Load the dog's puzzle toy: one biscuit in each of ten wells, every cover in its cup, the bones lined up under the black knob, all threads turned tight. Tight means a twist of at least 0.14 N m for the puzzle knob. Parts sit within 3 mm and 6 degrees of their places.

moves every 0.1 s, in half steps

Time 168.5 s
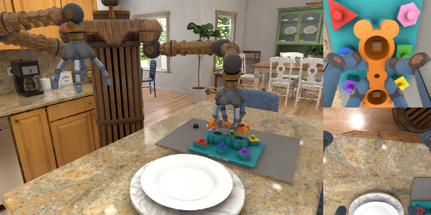C518 R412547493500600500598500520196t500390679i609500679m500609679r391500679e309489515 L576600495503600505481496598038t500529678i530499678m501471678r472501678e588518596

Le497504485
L498498502
hold
hold
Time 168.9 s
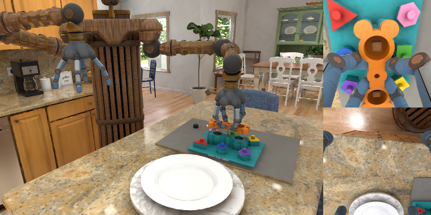C518 R412547494500600500598500520196t500390679i609500679m500609679r391500679e309488515 L576601495503600505481496598038t500529678i530499678m501471678r472501678e588518596

Re516512493 L496512501
L496528501
L498538502
L498532502
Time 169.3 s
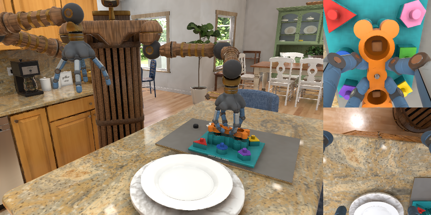C518 R412547493500600500598500520196t500390679i609500679m500609679r391500679e310489516 L576607495503600505481496598038t500529678i530499678m501471678r472501678e588522596

L497524504
L497512504
hold
hold
hold
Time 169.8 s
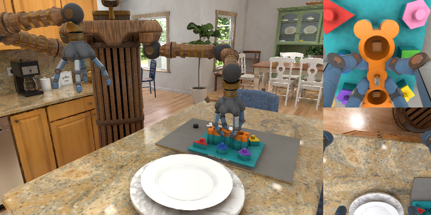C518 R412547493500600500598500520196t500390679i609500679m500609679r391500679e309489515 L576610495503600505481496598038t500529678i530499678m501471678r472501678e588524596

Lt501493497i490504496m496510496r509496496
Lt500498499i497502499m498503499r503498499
Lt500501500i501500500m500499500r499500500
L498500502t500501500m500499500
Lt500502500i502501500m499498500r498499500
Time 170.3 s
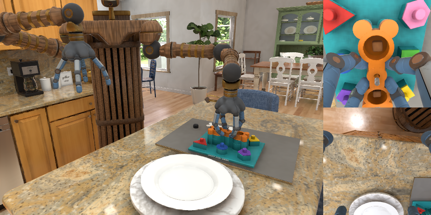C518 R412547493500600500598500520196t500390679i609500679m500609679r391500679e310489515 L576610495503600505481496598042t500531679i532498678m502469678r471502679e588524596

Lt500502500i502501500m499498500r497499500
Lt500506500i506501500m499494500r492499500
Lt500513500i514502500m499487500r485498500
Lt500516500i517501500m499483500r482498500
Lt500515500i516501500m499484500r484499500
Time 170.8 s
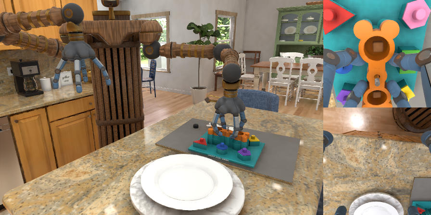C518 R412547493500600500598500520196t500390679i609500679m500609679r391500679e310489515 L576610495503600505481496598066t500543679i544500678m501458678r457500679e588524595

Li511500501m499487500r491500500
Li505500501m499494500r496500500
L498494502t500501500i500500501m500499500
L498476502
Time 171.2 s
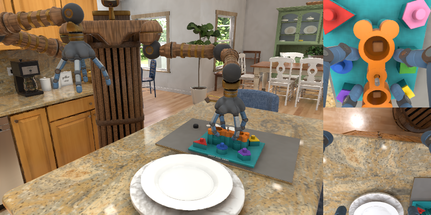C518 R412547493500600500598500520196t500390679i609500679m500609679r391500679e310489515 L576610495503600505481496598086t500552679i554500679m500447678r449500679e588524595

L497454506t500498500i497500500m500502500r502500500e498478491
Re514504490 L500436524t500492500i492500499m500507500r508500500e504464511
L503430547t500489500i488500499m500511500r511500500
L510452575t500489500i488500500m500511500r511500500
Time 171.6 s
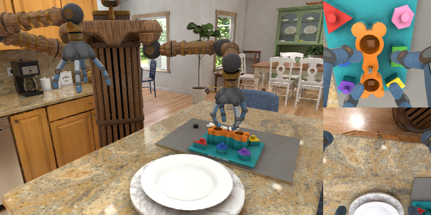C518 R412547493500600500598500520196t500390679i609500679m500609679r391500679e310489515 L577598500503600504481496598072t500545679i546500679m500453678r455500679e590517601

L515480596498500502500t500496500i491500500m500510500r505500500e521496585
L515502605497500504500t500496500i496500500m500504500r505500500e519508595
L515514605t500497500i497500500m500504500e513514592
L514524602500500502500t500497499i496500499m500503499r504500499e508516589
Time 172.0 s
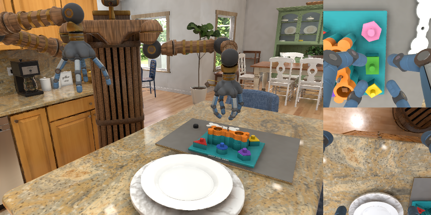C518 R413547494500600500598500520196t500390679i609500679m500609679r391500679e310489515 L581597521502600502481498598057t500538679i538500679m500461679r462500679e594516623

L512528598500500502500t500499500i499500500m500501500r501500500e504522588
L512532598500500502500t500498499i497500499m500503499r504500499e500522589
L512536598500500502500t500494498i492500497m500508497r509500497e496524585
L513540594500500502500t500499500i499500500m500501500r501500500e491528582
